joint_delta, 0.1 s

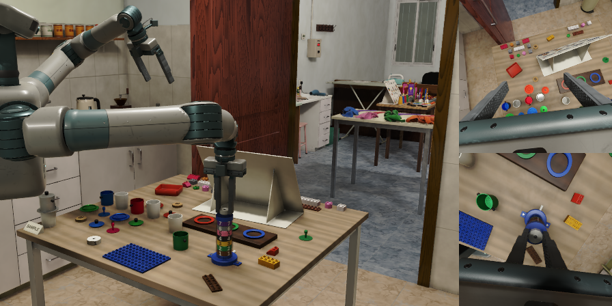R joints 95 23 -106 87 -85 76 -166, 660 -102 178, 0 0 -100, 75 -66 0, 31. L joints 128 57 -92 109 90 -104 72, 590 396 561, 45 21 -87, 42 -91 0, 128. Torso joints 755. Base. Camera 81 -1469 710, 39 89 -23, 92 -40 1

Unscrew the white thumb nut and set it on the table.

R500500500501500501494490 B500500500
